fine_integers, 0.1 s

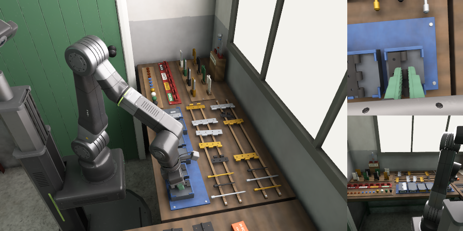R 396 -257 48, 24 -1 -97, 0 -100 1, 10. Base. Camera 279 -835 881, 13 76 -64, 98 -18 -2
39583,-25750,4751,31088,84,3823,1043,0,0,0

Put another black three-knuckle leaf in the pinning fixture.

39841,-25778,4603,31096,83,3817,0,1,18,0
